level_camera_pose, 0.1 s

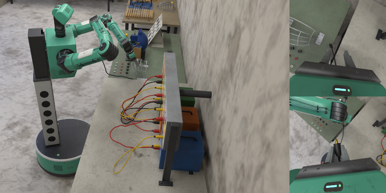R -223 891 1958, 34 86 38, 74 0 -67, 22. L 8 1132 2087, 49 87 9, 21 -2 -98, 43. Base. Camera 1287, 4 58 82, 100 -7 0
R444723740534586538574500433022 L502783772549587509521498402043 B500500500

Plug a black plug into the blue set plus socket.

R441719740537586535569500428000 L502783771
